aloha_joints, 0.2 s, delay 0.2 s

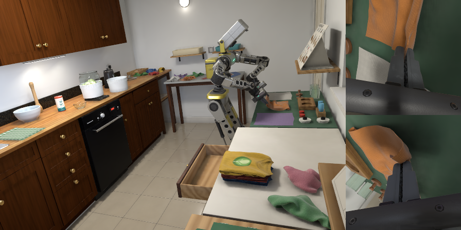R joints 41 81 -76 127 43 -30 145, 389 -239 861, 53 39 -75, -81 -3 -58, 2. L joints 77 8 -112 115 29 -86 28, 382 -40 862, 63 -11 -77, -77 -3 -63, 2. Torso joints 426. Base. Camera 567 -2294 1501, -41 86 -31, 91 39 -14
[1.342, 0.142, -1.955, 2.002, 0.498, -1.497, 0.493, 0.02, 0.722, 1.411, -1.319, 2.222, 0.748, -0.521, 2.537, 0.02, 0.426, 0.000, 0.000, 0.000]

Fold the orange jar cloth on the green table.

[1.292, 0.116, -1.995, 2.024, 0.435, -1.547, 0.546, 0.00, 0.639, 1.440, -1.330, 2.251, 0.585, -0.480, 2.653, 0.00, 0.426, 0.000, 0.000, 0.000]
